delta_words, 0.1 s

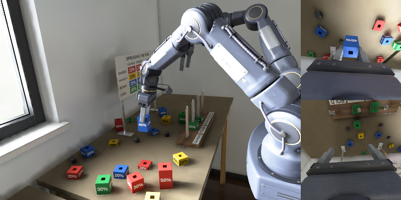R 187 169 1185, -15 99 8, -43 0 -90, 110. L -47 334 854, -20 98 7, -32 0 -95, 44. Base. Camera 493, -2 29 96, 100 6 0

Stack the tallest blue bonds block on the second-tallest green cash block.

R right 0 L right 46 up 20 away 27 cw 2 close 11 B500500500
